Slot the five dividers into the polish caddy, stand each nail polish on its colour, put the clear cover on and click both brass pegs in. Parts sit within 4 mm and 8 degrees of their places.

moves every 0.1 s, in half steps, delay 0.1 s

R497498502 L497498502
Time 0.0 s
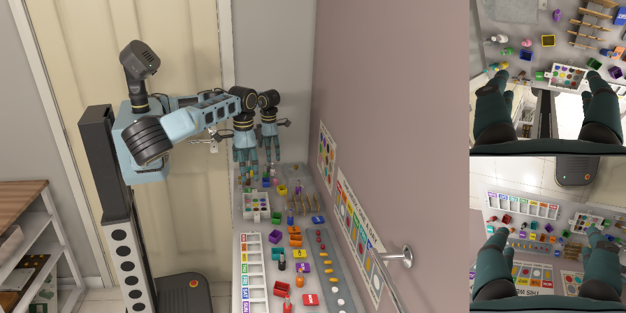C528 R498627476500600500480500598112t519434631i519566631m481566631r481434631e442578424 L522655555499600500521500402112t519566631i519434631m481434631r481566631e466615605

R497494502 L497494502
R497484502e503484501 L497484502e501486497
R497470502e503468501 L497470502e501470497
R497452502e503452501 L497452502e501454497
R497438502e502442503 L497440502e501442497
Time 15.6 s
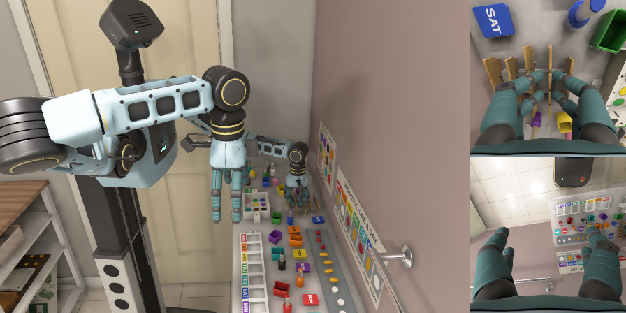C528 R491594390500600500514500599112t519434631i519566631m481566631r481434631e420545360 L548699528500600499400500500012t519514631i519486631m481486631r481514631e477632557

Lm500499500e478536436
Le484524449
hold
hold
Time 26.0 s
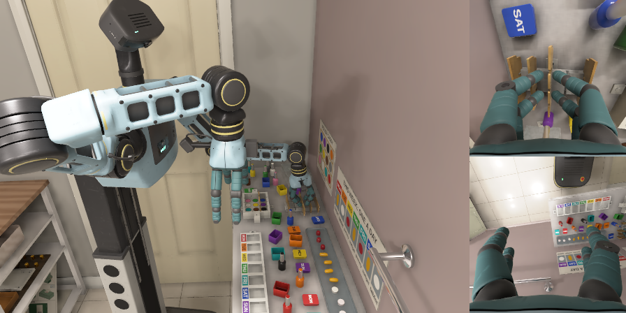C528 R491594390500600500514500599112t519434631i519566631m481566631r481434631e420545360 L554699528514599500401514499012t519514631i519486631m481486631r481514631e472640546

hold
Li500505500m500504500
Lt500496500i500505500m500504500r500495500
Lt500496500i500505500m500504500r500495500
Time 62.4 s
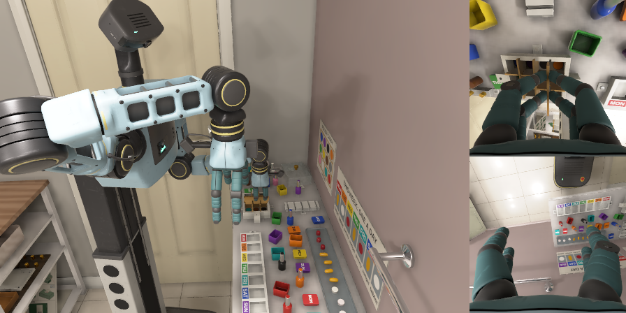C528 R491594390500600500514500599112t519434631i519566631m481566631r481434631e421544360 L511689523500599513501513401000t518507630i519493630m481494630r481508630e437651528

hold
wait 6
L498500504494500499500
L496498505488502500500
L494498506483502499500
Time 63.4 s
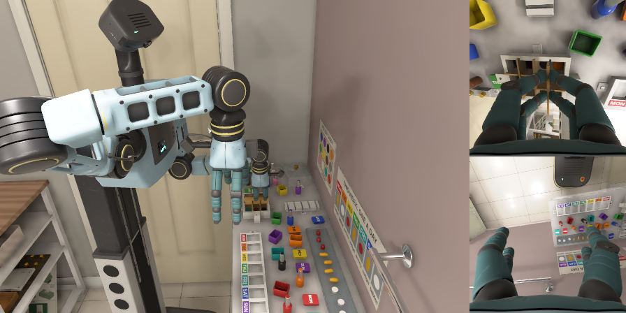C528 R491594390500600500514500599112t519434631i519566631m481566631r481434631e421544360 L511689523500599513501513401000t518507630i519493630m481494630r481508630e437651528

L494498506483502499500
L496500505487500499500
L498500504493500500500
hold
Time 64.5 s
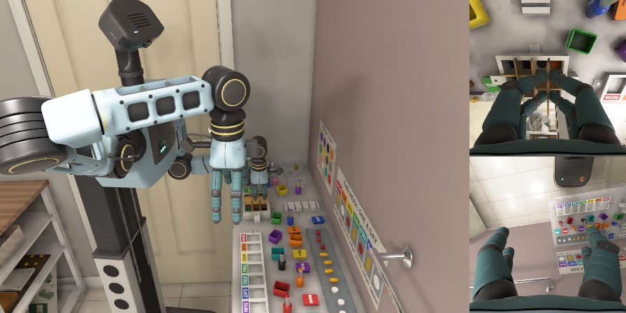C528 R491594390500600500514500599112t519434631i519566631m481566631r481434631e421544360 L510689524500600503500503400000t518507630i519493630m481494630r481508630e436651528

L498528501
L498534501
L498534501
L498530501
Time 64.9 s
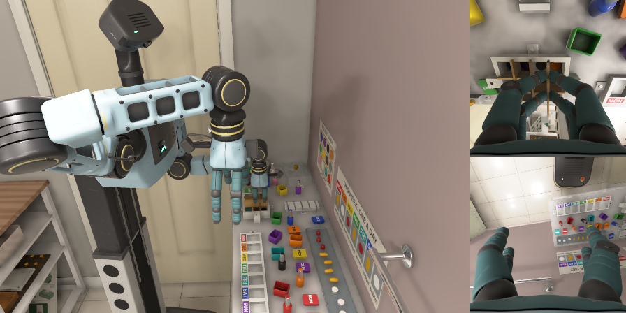C528 R491594390500600500514500599112t519434631i519566631m481566631r481434631e421544360 L510693524500600503500503400000t518507630i519493630m481494630r481508630e435651528

L497520502
hold
hold
hold
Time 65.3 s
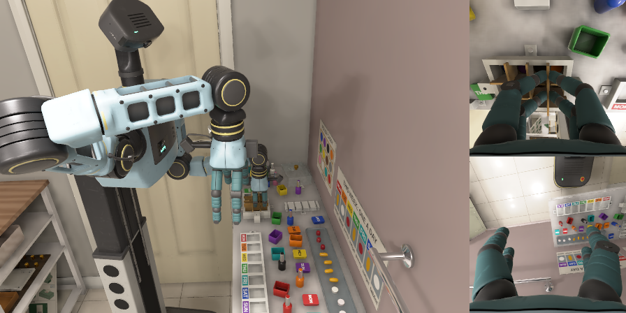C528 R491594390500600500514500599112t519434631i519566631m481566631r481434631e421544360 L510697524500600503500503400000t518507630i519493630m481494630r481508630e435651528

hold
L499508503
L499514503
L499514503
hold
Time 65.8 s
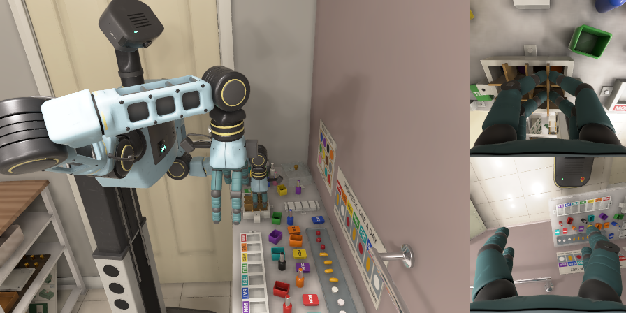C528 R491594390500600500514500599112t519434631i519566631m481566631r481434631e421544360 L510698524500600503500503400000t518507630i519493630m481494630r481508630e434651528

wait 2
Lt500493497i500511494m500511494r500489494
Lt500501500i500500501m500499500r500501500
L498500501t500502500i500498500m500498500r500502500
Lt500504500i500496500m500496500r500504500
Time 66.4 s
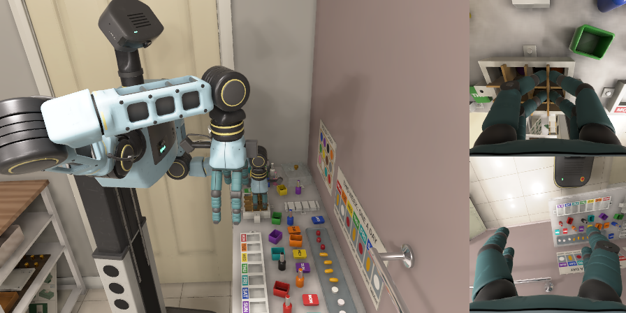C528 R491594390500600500514500599112t519434631i519566631m481566631r481434631e421544360 L510699524500600503500503400000t518508630i519492631m481492631r481509631e434651528

Lt500510500i500489499m500489500r500510500
Lt500514500i500486500m500485500r500514500
Lt500510500i500489500m500489500r500510500
hold
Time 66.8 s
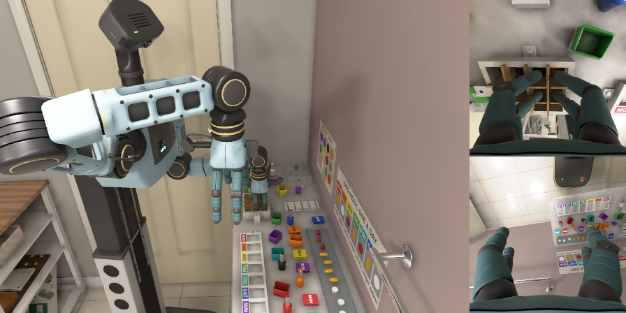C528 R491594390500600500514500599112t519434631i519566631m481566631r481434631e421544360 L510699524500600503500503400022t518520630i519481631m481482631r481519631e434651528

Lt500501501i500497501m500496501
Lt500501501i500497501m500496501r500501501
L499490503t500502501i500496501m500495501
L498470504m500495501r500502501
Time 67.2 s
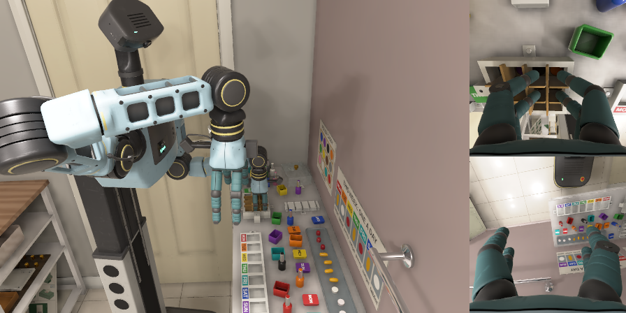C528 R491594390500600500514500599112t519434631i519566631m481566631r481434631e421544360 L510699524500600503500503400026t518522631i519479631m481480630r481522631e434651528

L503450519501500497500i500496501m500495501r500501500
L508436550499500491500i500499500m500498501
L514442583499498484500i500501500m500501500e501502539
L521458612501498478500t500499500
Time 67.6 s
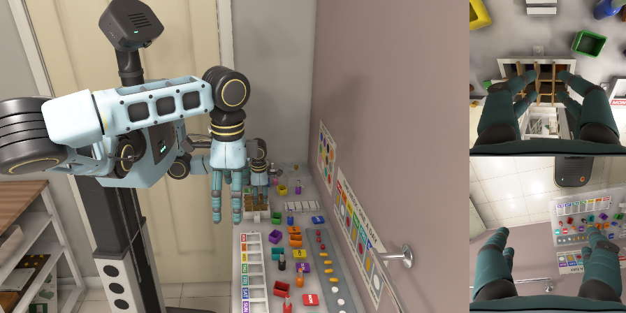C528 R491594390500600500514500599112t519434631i519566631m481566631r481434631e421544360 L512690530505600503501503400031t518523631i519476631m481476632r481523631e435651531

L525476631500498474500
L528484638501496471500
L527486641500496469500
L527488641501496468500
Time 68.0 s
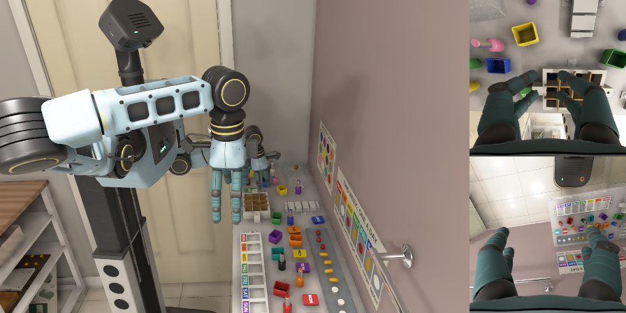C528 R491594390500600500514500599112t519434631i519566631m481566631r481434631e421545360 L516687549518598502503502400029t518522631i519477631m481477631r481523631e433651537

L527488641502496466500
L527488641502496466500e492492548
L526488639502496466500e497490547
L526488639500494467500e502490548
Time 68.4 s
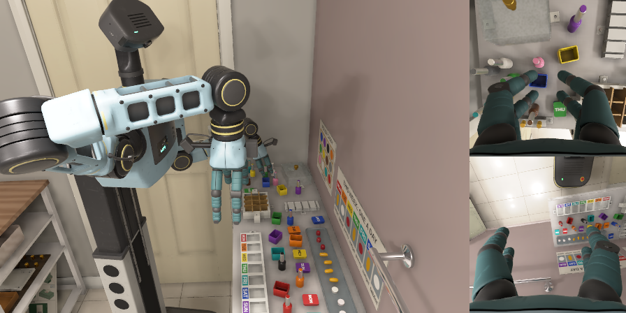C528 R491594390500600500514500599112t519434631i519566631m481566631r481434631e421545360 L521685573535593503505501400029t518522631i519477631m481477631r481523631e432650545

L526490642501494468500
L527492641502494470500
L524500624503496475500
L517514595502496480500
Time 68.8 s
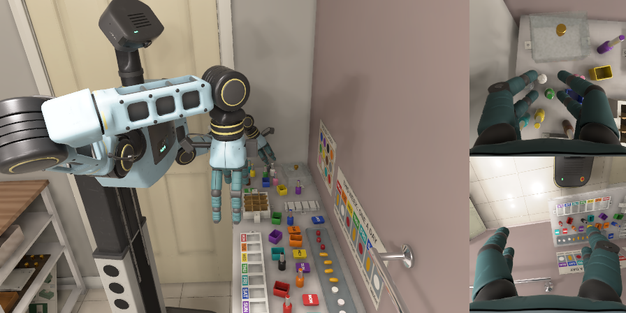C528 R491594390500600500514500599112t519434631i519566631m481566631r481434631e421544360 L526683596551586504508500400029t518522631i519477631m481477631r481523631e434648553

L508520558501498487500
L504516528
hold
hold
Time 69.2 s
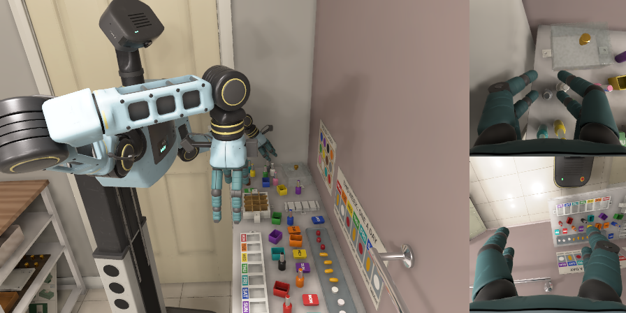C528 R491594390500600500514500599112t519434631i519566631m481566631r481434631e421544360 L528685606557582505509500400029t518522631i519477631m481477631r481523631e436647557

hold
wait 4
L496500498
hold
hold
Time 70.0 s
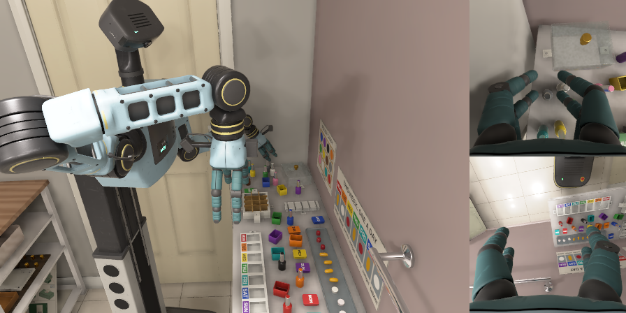C528 R491594390500600500514500599112t519434631i519566631m481566631r481434631e421544360 L528686606557582505509500400029t518522631i519477631m481477631r481523631e436647557

hold
L497508499t500495500i500505500m500505500r500495500
L496518500
L496528500t500494500i500505500m500505500r500495500
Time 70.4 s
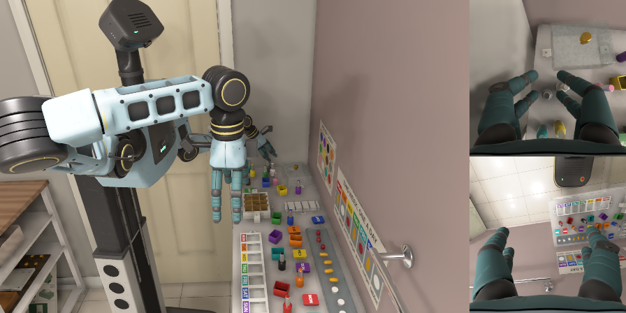C528 R491594390500600500514500599112t519434631i519566631m481566631r481434631e421544360 L528687606557582505509500400024t518520631i519479631m481479631r481521631e436647557

L496528500t500494500i500505500m500505500r500495500
L497520499t500495500i500505500m500505500r500495500
Lt500494500i500505500m500505500r500495500
Lt500494500i500505500m500505500r500495500
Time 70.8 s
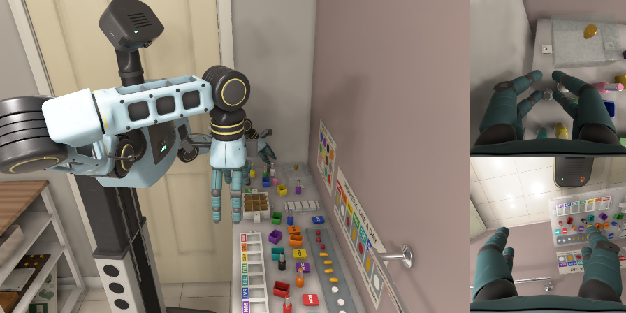C528 R491594390500600500514500599112t519434631i519566631m481566631r481434631e421544360 L528691606557582505509500400010t518512631i519486631m481485631r481514631e436647556

Lt500494500i500505500m500505500r500495500
Lt500494500i500505500m500501500r500499500
Li500505500r500500499
Li500505500m500500499r500500499
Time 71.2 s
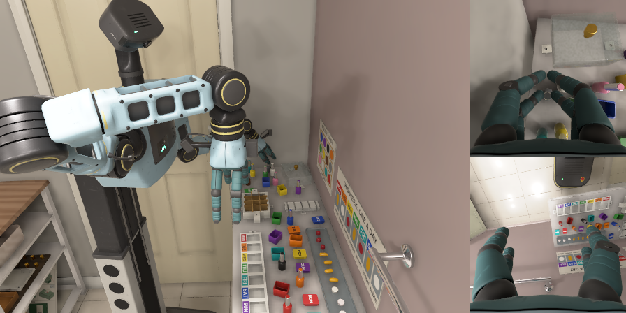C528 R491594390500600500514500599112t519434631i519566631m481566631r481434631e421544360 L528691606557582506509500400000t518506631i519490631m481486632r481513632e436648556

Lt500498499i500503499m500505499r500496499
Lt500494497i500508496m500511496r500489497
Lt500496498i500504497m500507498r500493498
hold
Li500504498
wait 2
L498478501
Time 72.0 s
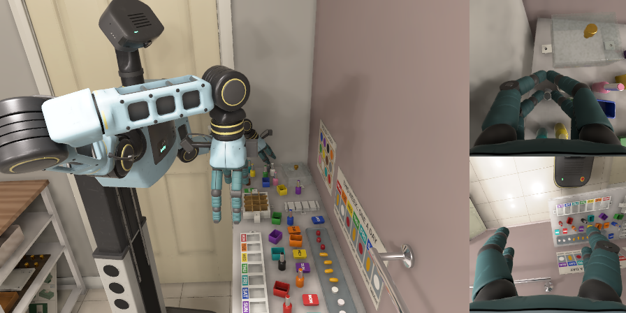C528 R491594390500600500514500599112t519434631i519566631m481566631r481434631e421544360 L528691606557582505509500400000t518504631i519492631m481487632r481512631e436648556

L497450499t500498499
L495414492500504500500
L492392476500510500500
L486404440500520500500
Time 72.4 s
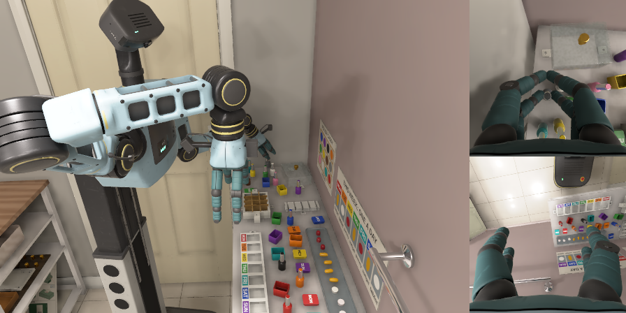C528 R491594390500600500514500599112t519434631i519566631m481566631r481434631e421544360 L527682605557582505509500400000t518505631i519492631m481487632r481512631e436647557

L479432402500528500500
L472466373500536500500i500504499
L469486361497538499500
L469498357497542499500i500504498
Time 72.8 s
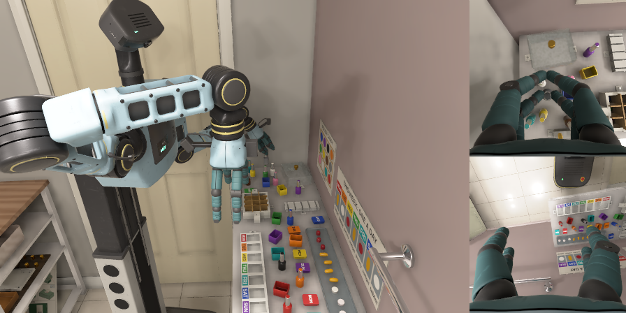C528 R491594390500600500514500599112t519434631i519566631m481566631r481434631e421544360 L525671590557582497493501400000t518505631i519492631m481487632r481512631e431648555

L466504356497542499500
L468506355498544501500
L466506356498544501500
L466504356498546501500
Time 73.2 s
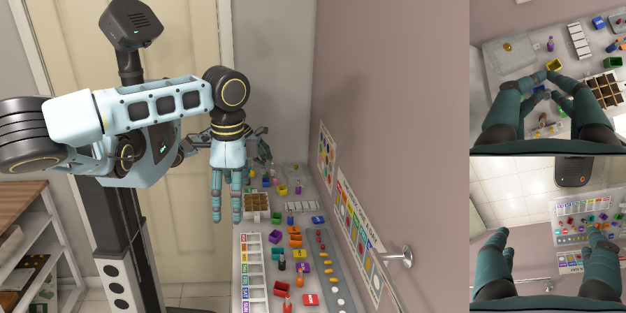C528 R491594390500600500514500599112t519434631i519566631m481566631r481434631e421544360 L520672565555582484470501405000t518505631i519492631m481487632r481512631e422648548

L466504356497544499500
L466504356497544499500
L466506356497542499500t500498499
L465510359498540501500i500503499
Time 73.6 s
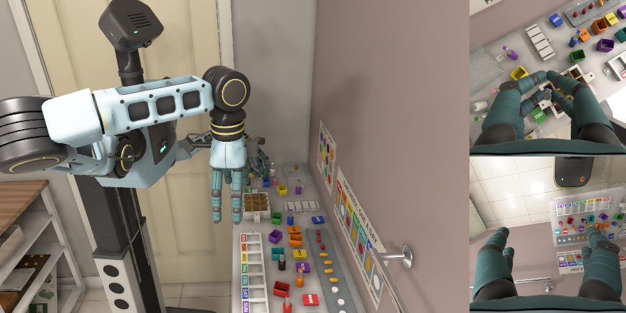C528 R491594390500600500514500599112t519434631i519566631m481566631r481434631e421544360 L515672541549582471448501415000t518505631i519492631m481487632r481512631e416647544

L467516365498536501500
L474528396497528499500
L482540431497520499500
L489534467
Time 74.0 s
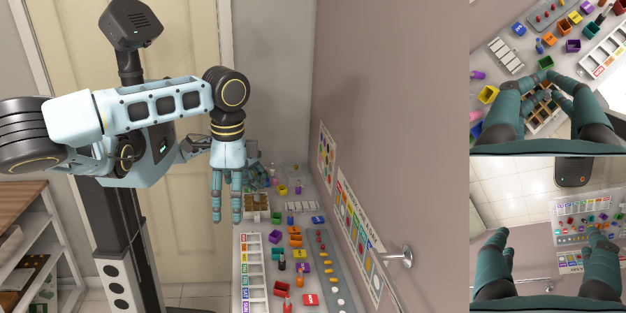C528 R491594390500600500514500599112t519434631i519566631m481566631r481434631e421544360 L510676520543582462433501426000t518505631i519491631m481487632r481512631e412647540

L495520489498506501500
hold
L498502501
hold
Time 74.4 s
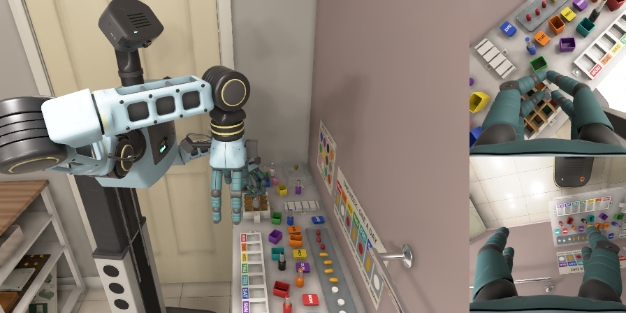C528 R491594390500600500514500599112t519434631i519566631m481566631r481434631e421544360 L509679518541582460430500429000t518505631i519491631m481487632r481512631e412646540

hold
L497508499
L496522500
L496540500
L497552502
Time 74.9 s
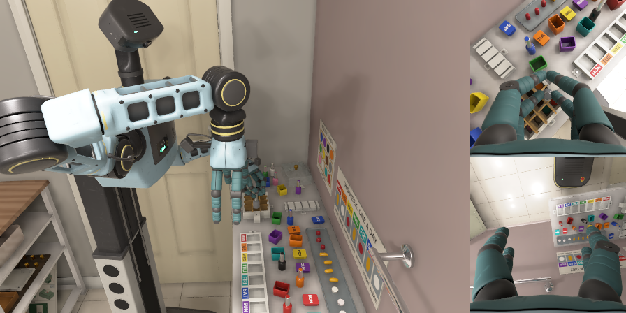C528 R491594390500600500514500599112t519434631i519566631m481566631r481434631e421544360 L509681517541582460430500429000t518505631i519491631m481487632r481512631e411646540

L498550501
L498542501
L498526501
Lm500502499
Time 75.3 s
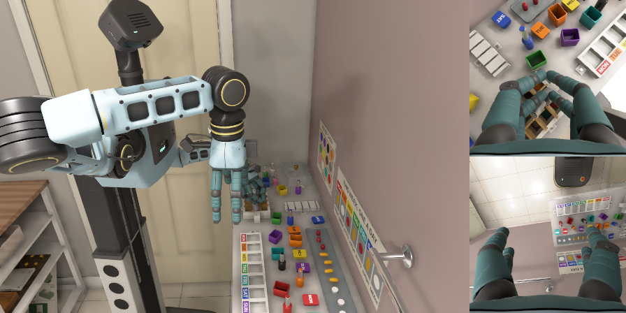C528 R491594390500600500514500599112t519434631i519566631m481566631r481434631e421544360 L509689517541582460430500429000t518505631i519491631m481492630r481508630e410646539

hold
hold
hold
L497488502t500500499i500502499m500501500r500501500
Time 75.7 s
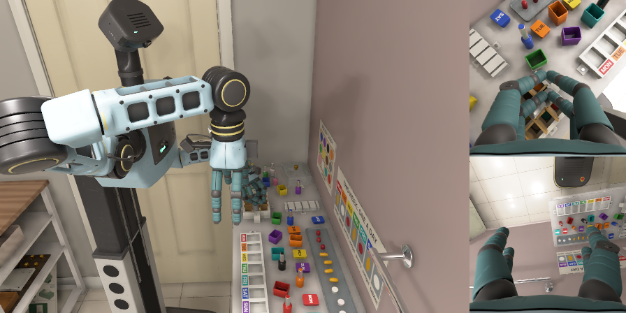C528 R491594390500600500514500599112t519434631i519566631m481566631r481434631e421544360 L509690517541582460430500429000t518505631i519491631m481492630r481507629e410646539

L495474503498500501500t500508500i500495500m500494501r500507501
L495462508486500500500t500516500i500487500m500488501r500513501
L496458512474500500500t500517500i500485500m500486501r500514501
L497460518461500498500t500512500i500489500r500510501
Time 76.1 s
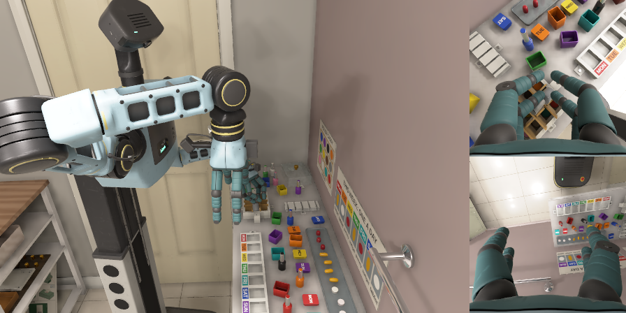C528 R491594390500600500514500599112t519434631i519566631m481566631r481434631e421544360 L509686518541580457430497429014t518515631i519485631m481485630r481515630e410646540

L499466524455502500500t500505500
L500476533451502498500i500498500
L498486539450502499500i500500501
L498494546450500499500i500501500
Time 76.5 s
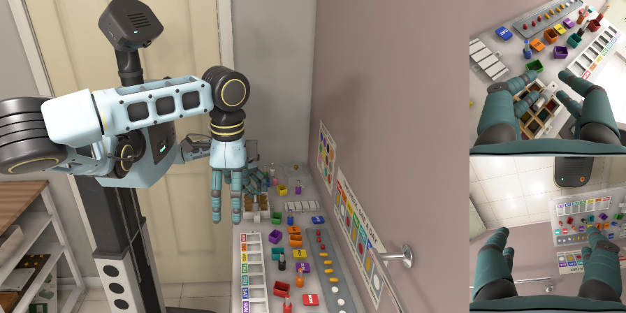C528 R491594390500600500514500599112t519434631i519566631m481566631r481434631e421544360 L509680521541567438430479432030t518523631i519477631m481478631r481522631e411646542

L498496549450500499500
L497500552454500498500
L497504547457500499500
L499512532468500499500
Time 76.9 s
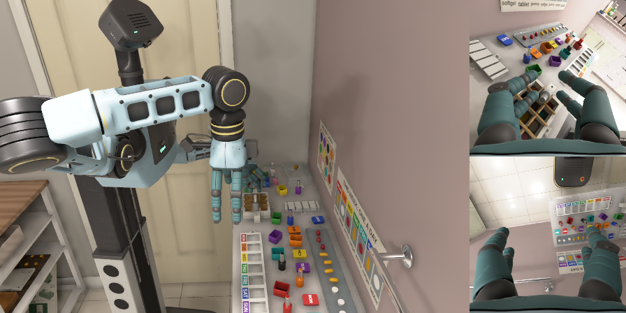C528 R491594390500600500514500599112t519434631i519566631m481566631r481434631e421544360 L508680530541544420429460442029t518523631i519478631m481478631r481522631e415647546

L498520515
L498518504493500500500
L497510499
hold
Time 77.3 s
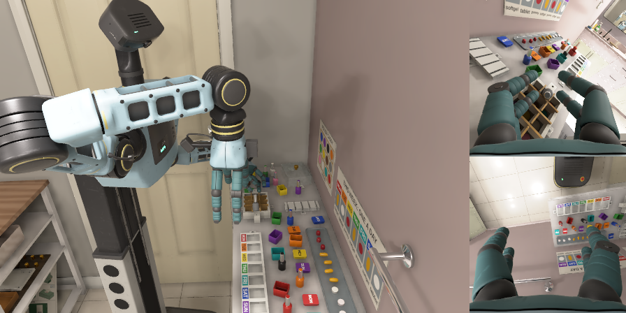C528 R491594390500600500514500599112t519434631i519566631m481566631r481434631e421544360 L508682531541537417429456445029t518523631i519478631m481478631r481522631e417647546

hold
hold
L498508494t500496500i500504500m500504500r500495500
L499518487
L500524481t500496500i500504500m500504500r500495500
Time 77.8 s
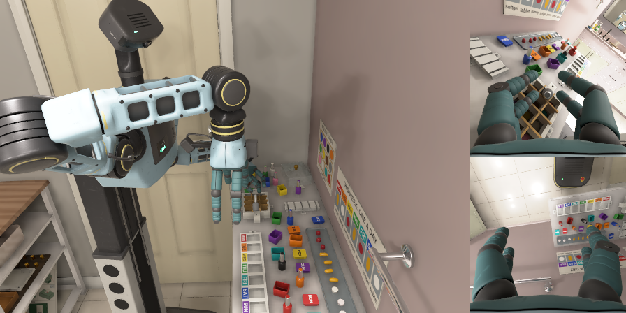C528 R491594390500600500514500599112t519434631i519566631m481566631r481434631e421544360 L508683531541537417429455445028t518522631i519478631m481478631r481522631e418648546

L499526479t500496500i500504500m500504500r500495500
L499518487t500496500i500504500m500504500r500495500
Lt500496500i500504500m500504500r500495500
L499502498t500496500i500504500m500504500r500495500
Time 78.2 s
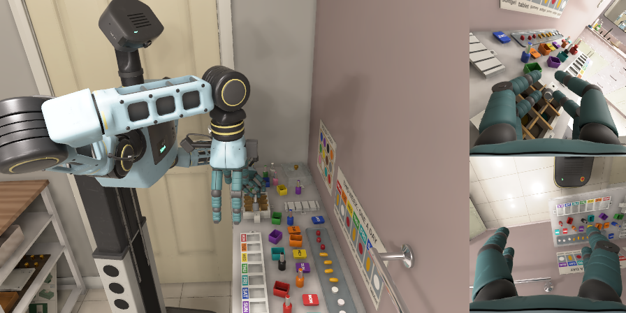C528 R491594390500600500514500599112t519434631i519566631m481566631r481434631e421544360 L509687528541537417429455445017t518517631i519483631m481483631r481515631e418648545

Lt500496500i500504500m500504500r500495500
Lt500496500i500504500m500504500r500497500
Lt500496500i500504500m500499500r500500499
Lt500496500i500504500r500500499
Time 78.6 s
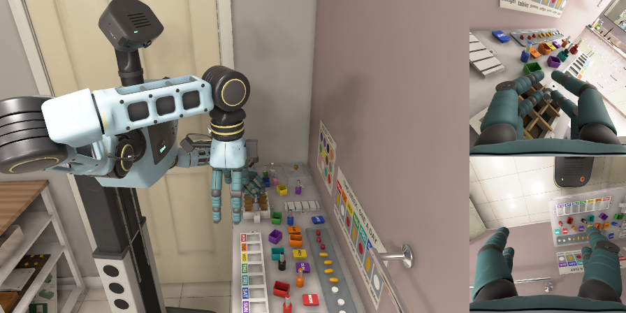C528 R491594390500600500514500599112t519434631i519566631m481566631r481434631e421544360 L509687528541537417429455445008t518512631i519488631m481486631r481512632e418648544

Lt500496500i500504500
Lt500496500i500504500
Lt500496500i500504500
Lt500499499i500502499m500503499r500497499
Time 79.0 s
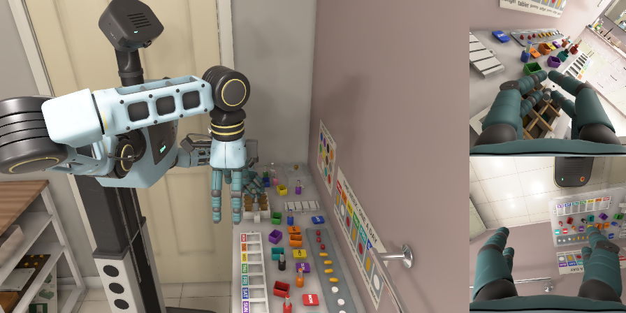C528 R491594390500600500514500599112t519434631i519566631m481566631r481434631e421544360 L509687527541537417429455445000t518507631i519492631m481484631r481512631e418648544

Lt500496498i500508496m500510497r500491497
hold
Lt500499499i500503498m500504498r500496498
Li500502499m500504499r500496499
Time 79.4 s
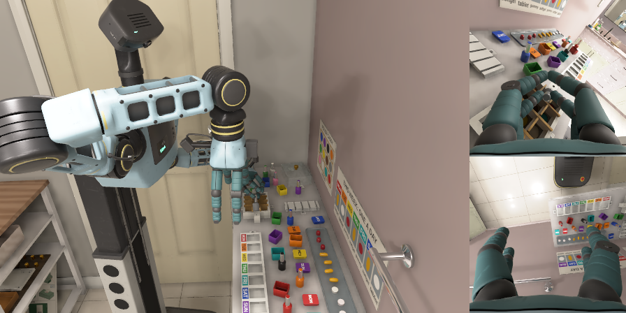C528 R491594390500600500514500599112t519434631i519566631m481566631r481434631e421544360 L509687527541537417429455445000t518506630i519494630m481486631r481511631e418648544

hold
hold
L498500504
hold
Lr500496498
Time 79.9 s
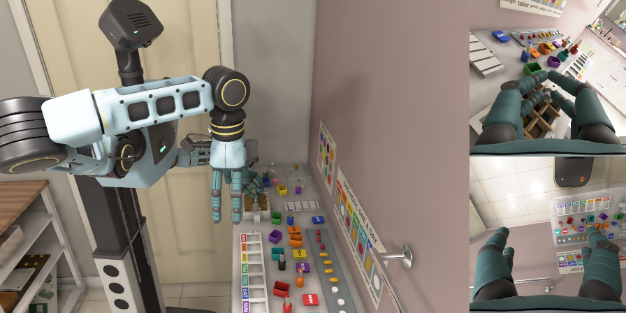C528 R491594390500600500514500599112t519434631i519566631m481566631r481434631e421544360 L509687528541537417429455445000t518507630i519493630m481486631r481511631e418648544

hold
hold
L497492499502498499500
L498488497506498498500
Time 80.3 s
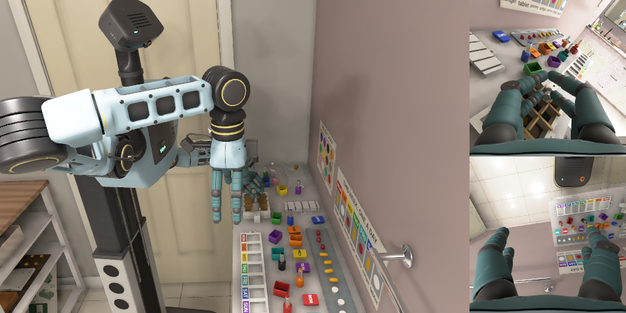C528 R491594390500600500514500599112t519434631i519566631m481566631r481434631e421544360 L509687528541537417429456445000t518507630i519493630m481486631r481511631e418648545

L498484489516500499500
L499482484526500500500
L499480479536500501500
L498480478540500501500
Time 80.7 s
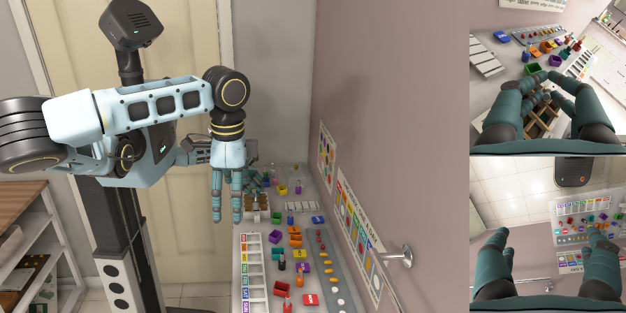C528 R491594390500600500514500599112t519434631i519566631m481566631r481434631e421544360 L509685526542546421430461440000t518507630i519493630m481486631r481511631e416647544

L498482478545500500500
L498482478545500500500
L499484479545500500500
L501484478545500500500
